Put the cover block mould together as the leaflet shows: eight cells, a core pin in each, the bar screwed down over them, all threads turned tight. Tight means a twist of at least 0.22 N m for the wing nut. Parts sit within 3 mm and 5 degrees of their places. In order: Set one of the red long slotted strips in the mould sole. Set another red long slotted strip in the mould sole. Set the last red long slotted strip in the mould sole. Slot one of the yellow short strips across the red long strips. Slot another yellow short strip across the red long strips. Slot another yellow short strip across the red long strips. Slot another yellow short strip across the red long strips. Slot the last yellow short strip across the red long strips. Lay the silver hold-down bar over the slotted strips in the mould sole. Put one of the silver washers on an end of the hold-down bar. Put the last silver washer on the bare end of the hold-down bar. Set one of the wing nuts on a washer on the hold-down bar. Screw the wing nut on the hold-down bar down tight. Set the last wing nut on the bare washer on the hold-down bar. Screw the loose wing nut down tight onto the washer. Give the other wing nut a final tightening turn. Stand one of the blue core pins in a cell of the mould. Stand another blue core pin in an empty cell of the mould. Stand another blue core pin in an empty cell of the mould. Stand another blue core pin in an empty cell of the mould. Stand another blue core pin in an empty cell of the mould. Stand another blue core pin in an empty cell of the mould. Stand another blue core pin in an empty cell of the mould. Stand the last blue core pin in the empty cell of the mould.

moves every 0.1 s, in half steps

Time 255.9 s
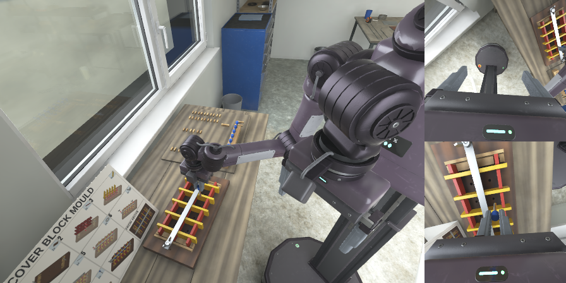C541 R477671381500600501589500454014e564628395 L537581301500600500445500584110e611485274

R458492406
R460498407
R461508411
R471530429
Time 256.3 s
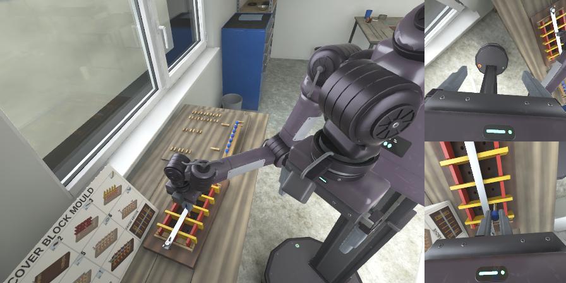C541 R468672362501600501589500454014e552626387 L537581301500600500445500584110e611485274

R481546451
R492546472
R498536490
R500526498
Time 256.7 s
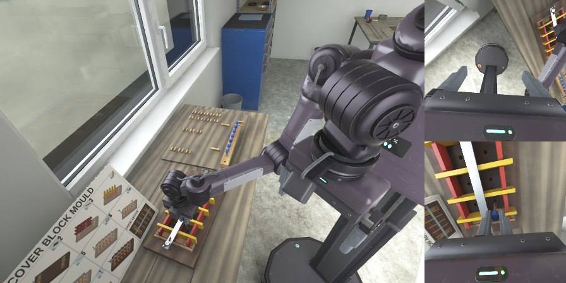C541 R466682356500600500589500454014e550625378 L537581301500600500445500584110e611485274

R504516501
R504510501
R502506500
R502502500
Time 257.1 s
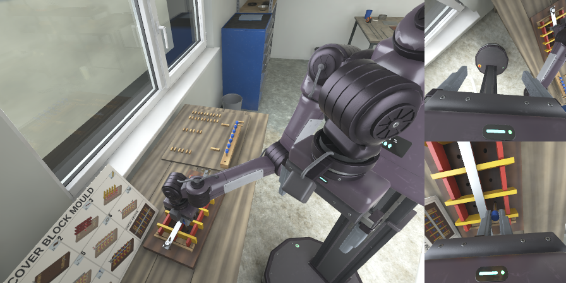C541 R466685356500600500589500454014e551625377 L537581301500600500445500584110e611485274

hold
R504500501
hold
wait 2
R503500496
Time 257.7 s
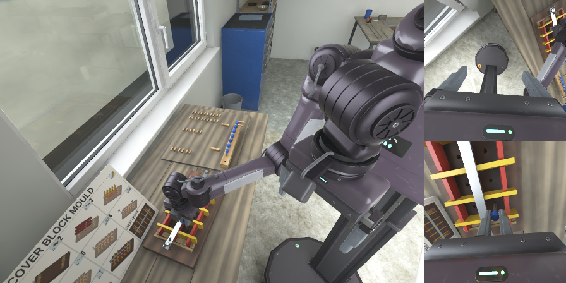C541 R466685356500600500589500454014e551625376 L537581301500600500445500584110e611485274

R503504496
R502506498500500502500
R502504500
R502504498
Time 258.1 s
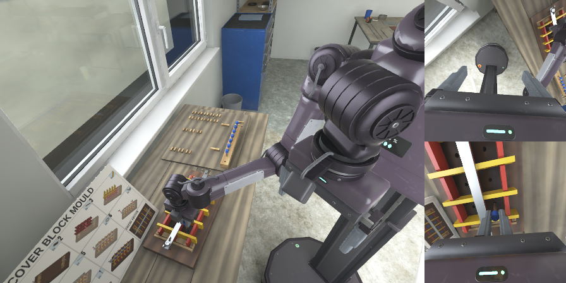C541 R466686356500600500589500454014e551625376 L537581301500600500445500584110e611485274

R502504498
R502502500
hold
hold
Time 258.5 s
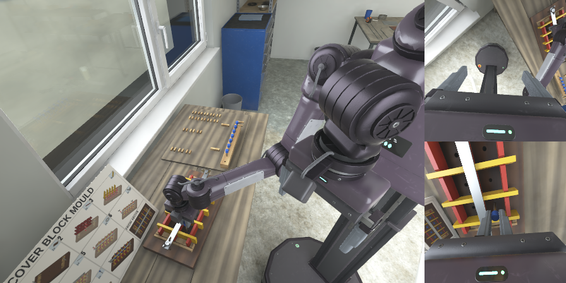C541 R466688356500600500589500454014e551625375 L537581301500600500445500584110e611485274

hold
R502504498
R502508498
R504508499
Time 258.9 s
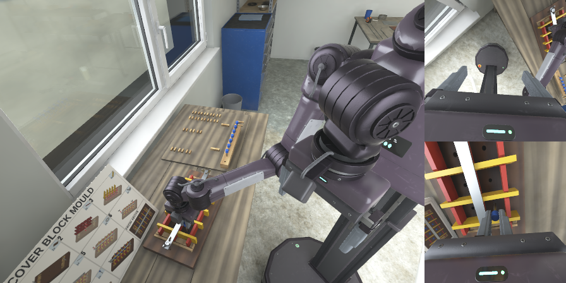C541 R466689356500600500589500454014e551625375 L537581301500600500445500584110e611485274

R502504498500500500510
R502500498500500500504
R502498500
hold
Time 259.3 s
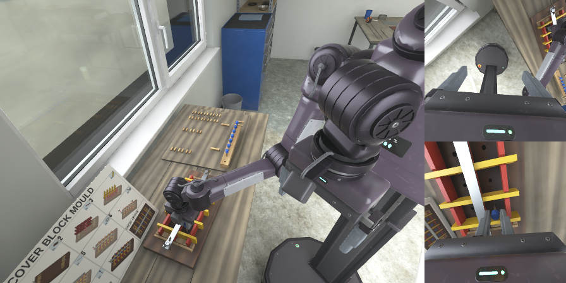C541 R466690356500600500589500454018e551625374 L537581301500600500445500584110e611485274

R502498498500500500508
hold
hold
hold
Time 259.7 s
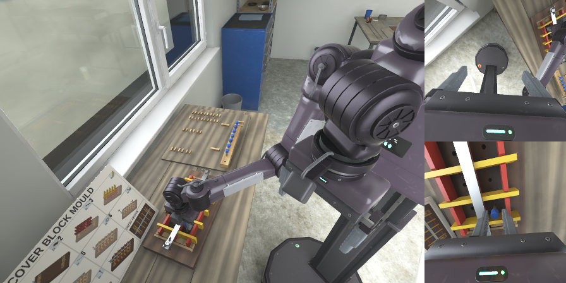C541 R466690356500600500589500454026e551625374 L537581301500600500445500584110e611485274

R504496501
R504484501
R505472505
R512464524
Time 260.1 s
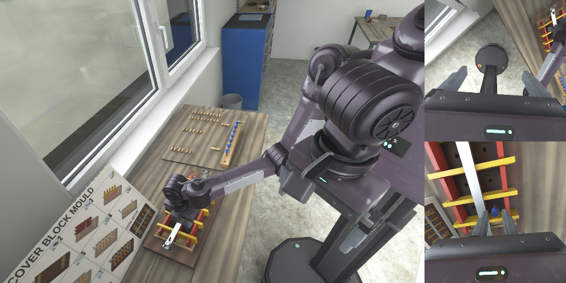C541 R466686357500600500589500455026e551625376 L537581301500600500445500584110e611485274

R523462546
R536474570
R543486590
R546494596
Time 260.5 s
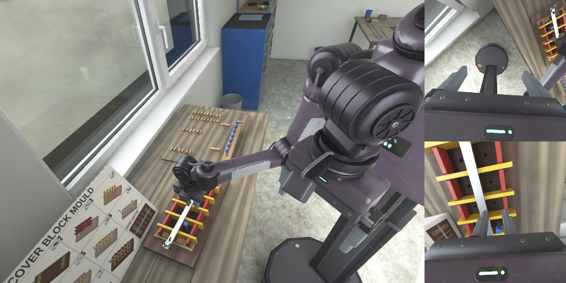C541 R473681374500600500589500454026e559627385 L537581301500600500445500584110e611485274

R546498594
R546498594
R546498594500502500500
R546498594
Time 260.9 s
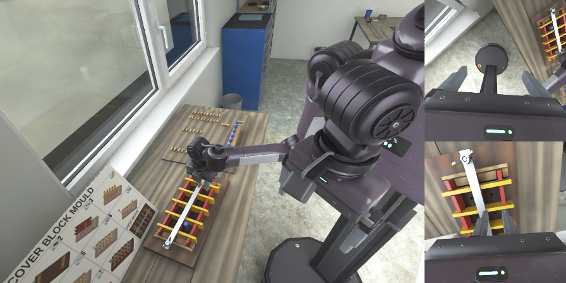C541 R483681395500600500589500454026e570629389 L537581301500600500445500584110e611485274

R546498596
R546498596
R544498594
R544498594
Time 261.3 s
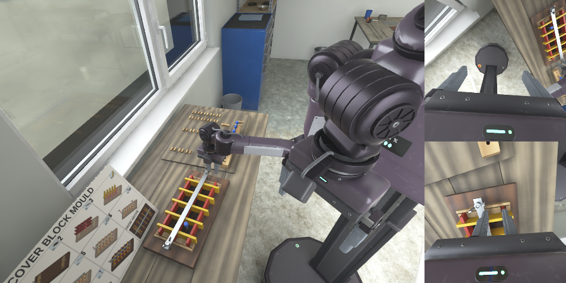C541 R493681416500600499589500454026e576629389 L537581301500600500445500584110e611485274

R546498594
R546498594
R544498594
R542498592
